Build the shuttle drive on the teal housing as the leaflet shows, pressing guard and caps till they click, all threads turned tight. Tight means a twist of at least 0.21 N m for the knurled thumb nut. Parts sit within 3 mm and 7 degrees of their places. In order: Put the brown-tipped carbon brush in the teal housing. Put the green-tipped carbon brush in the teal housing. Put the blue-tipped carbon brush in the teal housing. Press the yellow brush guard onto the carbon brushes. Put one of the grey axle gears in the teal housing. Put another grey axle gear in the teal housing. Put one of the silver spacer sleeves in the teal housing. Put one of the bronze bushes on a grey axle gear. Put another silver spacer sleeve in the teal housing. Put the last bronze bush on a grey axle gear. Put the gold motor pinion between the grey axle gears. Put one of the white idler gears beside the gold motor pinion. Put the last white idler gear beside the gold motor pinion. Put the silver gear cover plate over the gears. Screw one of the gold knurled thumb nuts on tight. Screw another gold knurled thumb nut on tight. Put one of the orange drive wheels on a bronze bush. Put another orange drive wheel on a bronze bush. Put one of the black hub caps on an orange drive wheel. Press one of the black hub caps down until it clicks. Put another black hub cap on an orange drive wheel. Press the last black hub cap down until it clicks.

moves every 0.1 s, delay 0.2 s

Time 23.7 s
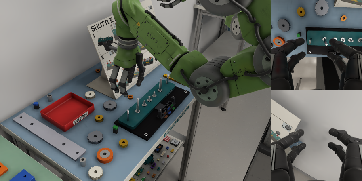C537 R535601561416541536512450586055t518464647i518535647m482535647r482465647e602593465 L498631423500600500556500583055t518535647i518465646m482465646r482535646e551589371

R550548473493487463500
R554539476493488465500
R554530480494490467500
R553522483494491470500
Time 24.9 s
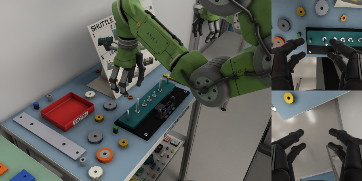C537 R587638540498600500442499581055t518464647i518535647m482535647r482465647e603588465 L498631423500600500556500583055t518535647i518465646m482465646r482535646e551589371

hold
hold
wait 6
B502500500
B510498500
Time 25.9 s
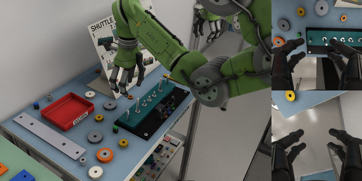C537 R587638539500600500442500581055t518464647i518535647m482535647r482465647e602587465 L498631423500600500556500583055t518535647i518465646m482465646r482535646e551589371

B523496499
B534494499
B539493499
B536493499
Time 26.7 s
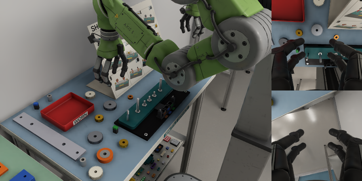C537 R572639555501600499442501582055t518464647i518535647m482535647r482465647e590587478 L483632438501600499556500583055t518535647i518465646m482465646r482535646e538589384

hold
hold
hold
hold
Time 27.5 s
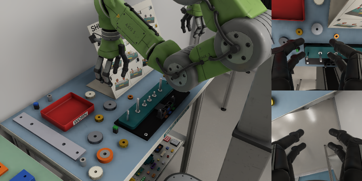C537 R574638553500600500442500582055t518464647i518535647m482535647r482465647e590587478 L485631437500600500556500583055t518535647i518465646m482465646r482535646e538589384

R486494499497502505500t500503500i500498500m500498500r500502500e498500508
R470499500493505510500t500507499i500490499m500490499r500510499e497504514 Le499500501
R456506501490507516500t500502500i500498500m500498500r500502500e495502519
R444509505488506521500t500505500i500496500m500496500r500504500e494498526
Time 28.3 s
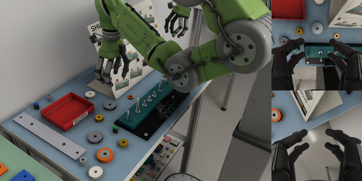C537 R547640554468593480448501586034t518474645i518524645m482524645r482476645e586587490 L485631436500600500556500583055t518535647i518465646m482465646r482535646e538589384

R435513511489493520500t500504501
R436513501492494515500t500505498i500493498m500493498r500506498
R438509496495495510500t500515495i500481493m500481493r500519493
R447508493498495505500t500501500i500499500m500499500r500501500
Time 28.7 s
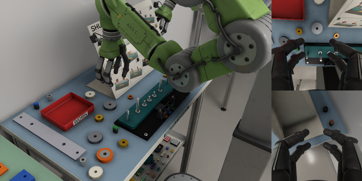C537 R521645560448575459439501579030t518477647i518522647m482522647r482478647e578585511 L485631437500600500556500583055t518535647i518465646m482465646r482535646e538589384

R459509494500496503500t500497502i500505502m500505502r500495502
R475510496501497501500
R487509498
R496506499
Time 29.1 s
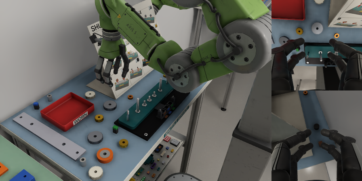C537 R501649557447569452433500574022t518480646i518518646m482518646r482482646e567583520 L485631436500600500556500583055t518535647i518465646m482465646r482535646e538589384

hold
hold
hold
R499501500500497500500
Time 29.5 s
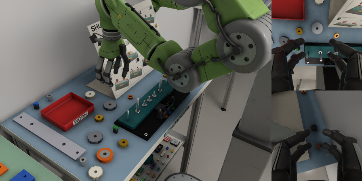C537 R499651557447570452433500574025t518479647i518520646m482520646r482479646e565583522 L485631436500600500556500583055t518535647i518465646m482465646r482535646e538589384

R498504501500493500500
R498509501500493500500
R499514500501496500500
R501512499
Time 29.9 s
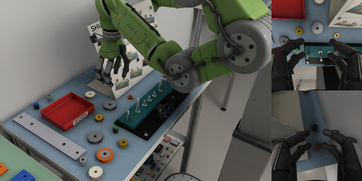C537 R498652558450570449428500570025t518479647i518520646m482520646r482479646e563581525 L485631436500600500556500583055t518535647i518465646m482465646r482535646e538589384

R501505499t500503500i500498500m500498500r500502500
R501501498t500506500i500496500m500496500r500504500
R500500498i500495500m500495500r500505500
R500501498500500500500t500506500i500495500m500495500r500505500
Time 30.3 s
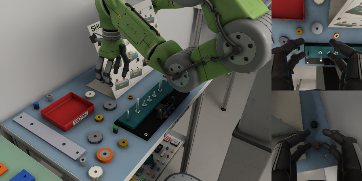C537 R498657558451570448427500568023t518481647i518520646m482520646r482480646e561581528 L485631436500600500556500583055t518535647i518465646m482465646r482535646e538589384

Rt500506500i500495500m500495500r500505500
Rt500506500i500495500m500495500r500505500
R501500499t500506500i500495500m500495500r500505500
Rt500506500i500495500m500498500r500501500
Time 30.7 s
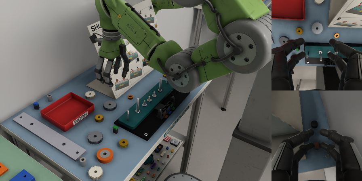C537 R498657558451570448427500568009t518489647i518514646m482514646r482486646e561581528 L485631436500600500556500583055t518535647i518465646m482465646r482535646e538589384

Ri500495500m500501500r500499500
Ri500495500
Ri500497499m500498499r500502499
Rt500507496i500492496m500490496r500510496
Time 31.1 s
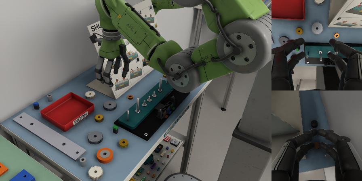C537 R498658558451570448427500568000t518495647i518509647m482513647r482486647e561581528 L485631436500600500556500583055t518535647i518465646m482465646r482535646e538589384

Rt500507497r500510497
Rt500504498i500496498m500494498r500506498
hold
hold
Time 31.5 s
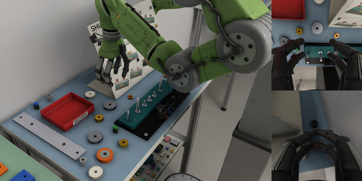C537 R498658558451570448427500568000t518496646i518508646m482512646r482488646e561581528 L485631436500600500556500583055t518535647i518465646m482465646r482535646e538589384

R501493499e502506496 Le499499501
R504487499500499500500i500496498e504507493
R516483499502496499500
R531483499504494497500
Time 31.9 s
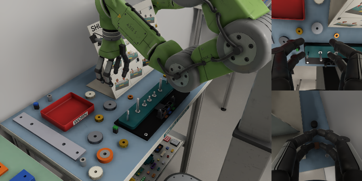C537 R498656558451570448427500568000t518496647i518508646m482512646r482488646e561582528 L485631436500600500556500583055t518535647i518465646m482465646r482535646e538589384

R546485500506492495500
R555488504508492492500t500503498
R555492510512497488500
R551495513517502485500e518512475
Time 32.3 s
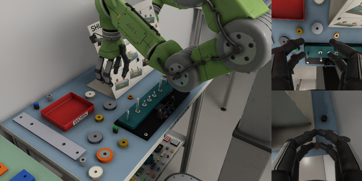C537 R512650559459576450422499562000t518496646i518508646m482512646r482488646e567584522 L485631436500600500556500583055t518535647i518465646m482465646r482535646e538588384

R551493508519503484500t500502499e517516466
R552488498520502483500e517518459
R547487484519501482500i500497499
R538490473518501483500
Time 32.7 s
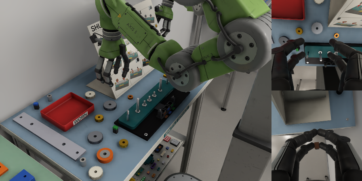C537 R534648564474592470423499563000t518495646i518508646m482512646r482488646e575589512 L485631436500600500556500583055t518535647i518465646m482465646r482535646e538588384

R524496469515502485500
R513502471512503488500
R505506480508502492500
R502508489504501495500
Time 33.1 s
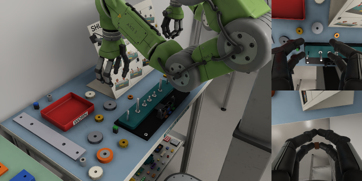C537 R548645555494600495424499565000t518495646i518508646m482512646r482488646e582596491 L485631436500600500556500583055t518535647i518465646m482465646r482535646e538588384

R501506496
hold
hold
hold
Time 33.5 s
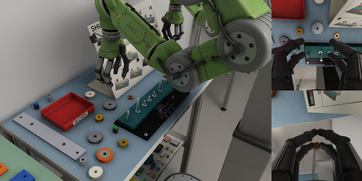C537 R549647551500600501425500567000t518495646i518508646m482512646r482488646e583599484 L485631436500600500556500583055t518535647i518465646m482465646r482535646e538588384

hold
B494504500
B482510500
B467518500
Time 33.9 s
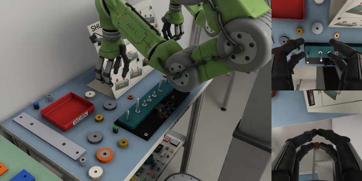C537 R549647551500600500425500567000t518495646i518508646m482512646r482488646e583599484 L485631436500600500556500583055t518535647i518465646m482465646r482535646e538588384

B456524501
B449529501
B446531501
B446530500
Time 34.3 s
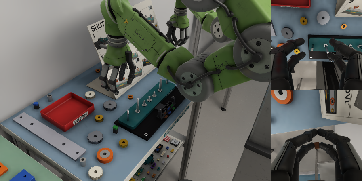C537 R556648538500600500425500566000t518495646i518508646m482512646r482488646e590599471 L492631423500600500556500583055t518535647i518465646m482465646r482535646e545588371

B452526501
B461521501
B473515500
B487508500
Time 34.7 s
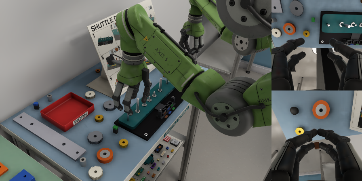C537 R567647514500600501425499566000t518495646i518508646m482512646r482488646e600599450 L504630399499600501556500583055t518535647i518465646m482465646r482535646e555588350

hold
hold
hold
hold
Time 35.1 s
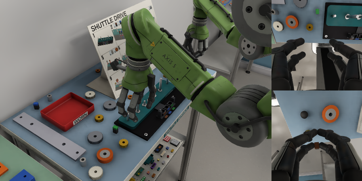C537 R569647510500600501425499566000t518495646i518508646m482512646r482488646e604599443 L506631394500600500556500583055t518535647i518465646m482465646r482535646e559588343

hold
hold
hold
hold
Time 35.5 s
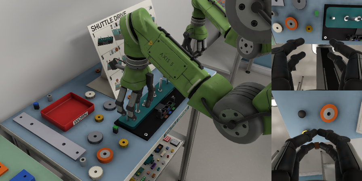C537 R569648511500600500425500566000t518495646i518508646m482512646r482488646e604599443 L505631395500600500556500583055t518535647i518465646m482465646r482535646e559588343

hold
hold
hold
hold
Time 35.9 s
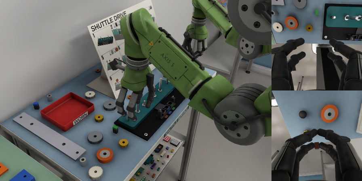C537 R569647510500600500425500566000t518495646i518508646m482512646r482488646e604599443 L505631395500600500556500583055t518535647i518465646m482465646r482535646e559588343

R499493494500498500500
R494487488500495501500
R484482476499488501500
R475480464498482501500
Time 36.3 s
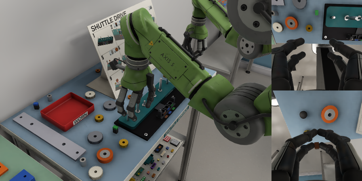C537 R569646509500600500424500565000t518495646i518508646m482512646r482488646e604598443 L506631395500600500556500583055t518535647i518465646m482465646r482535646e559588343

R467479454496477502500
R463480449494476502500
R459482448490479504500
R458485448486484505500
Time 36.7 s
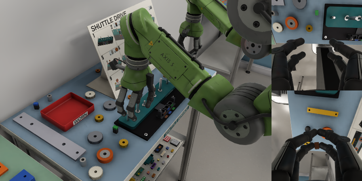C537 R558638494498600497410500543000t518495646i518508646m482512646r482488646e604595437 L505631395500600500556500583055t518535647i518465646m482465646r482535646e559588343

R462493445484492506500
R468501441483499505500
R476509437484505505500
R481513435486508505500e514509484 Le500499500
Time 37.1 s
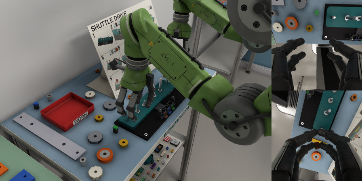C537 R542634472494598480403500526000t518495646i518508646m482512646r482488646e602588435 L505631395500600500556500583055t518535647i518465646m482465646r482535646e559588343

R485516435485512507500
R486517438482516508500
R489516447480519510500
R491516456480521512500
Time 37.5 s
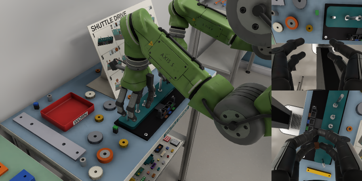C537 R534639446484591462408499538000t518495646i518508646m482512646r482488646e607590429 L505631395500600500556500583055t518535647i518465646m482465646r482535646e559588343

R494517465483520512500
R495518473486517511500
R497516484491511508500
R499513493
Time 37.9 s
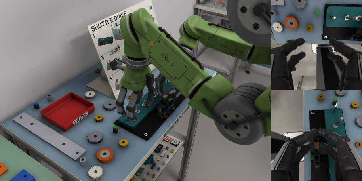C537 R530645428460576448421500561000t518495646i518508646m482512646r482488646e620595422 L505631395500600500556500583055t518535647i518465646m482465646r482535646e559588343

R500508498
hold
hold
hold
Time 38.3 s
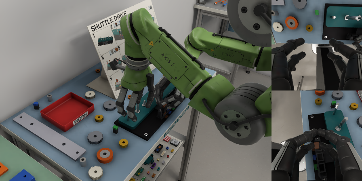C537 R529650425453571447425500566000t518495646i518508646m482512646r482488646e624597419 L505631395500600500556500583055t518535647i518465646m482465646r482535646e559588343

R500500502
R498501503499501500500
hold
R499502501
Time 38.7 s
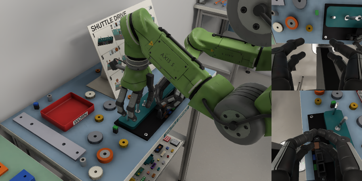C537 R529650426453570447425499566000t518495646i518508646m482512646r482488646e624597419 L505631395500600500556500583055t518535647i518465646m482465646r482535646e559588343

R501505500
R501508500
R501506500
hold
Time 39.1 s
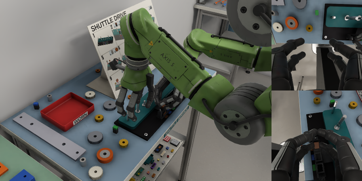C537 R529652426452570447426500567000t518495646i518508646m482512646r482488646e623597419 L505631395500600500556500583055t518535647i518465646m482465646r482535646e559588343

hold
hold
R500502499
R500505499
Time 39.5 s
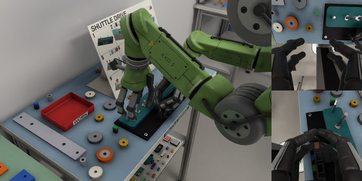C537 R529653426452570447426500567000t518495646i518508646m482512646r482488646e623598420 L505631395500600500556500583055t518535647i518465646m482465646r482535646e559588343

hold
R501502500
R501500500
hold
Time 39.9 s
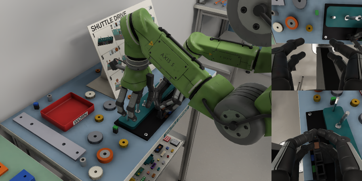C537 R528654426452570447426500567000t518495646i518508646m482512646r482488646e623598420 L505631395500600500556500583055t518535647i518465646m482465646r482535646e559588343

hold
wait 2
Rt500501499i500498499m500495499r500504499 L497502502500499500500t500497500i500503500m500503500r500497500
R500501500t500494500i500504500m500501499r500499499 L493505505500498500500t500490498i500513498m500513498r500487498
Rt500486500i500511500m500506500r500494500 L487515509500497500500t500495500i500504500m500504500r500496500
